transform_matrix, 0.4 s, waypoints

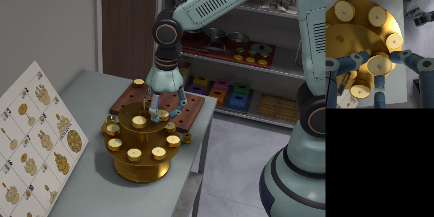R 374 -51 199, 0 0 -100, -55 83 0, 37, tips 0 -27 146, 23 13 146, -23 13 147. Base. Camera 394 942 901, -2 -82 -57, -100 -2 6
matrix: -0.833 -0.553 0.000 0.374 -0.553 0.833 -0.004 -0.051 0.002 -0.004 -1.000 0.199; gripper: 0.037; thumb: 0.000 -0.027 0.146; index: 0.023 0.013 0.146; middle: -0.023 0.013 0.147
base: 0.000 0.000 0.000

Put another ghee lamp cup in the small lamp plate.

matrix: -0.841 -0.542 0.000 0.374 -0.542 0.841 -0.004 -0.054 0.002 -0.003 -1.000 0.225; gripper: 0.055; thumb: 0.000 -0.035 0.146; index: 0.031 0.017 0.146; middle: -0.031 0.017 0.146
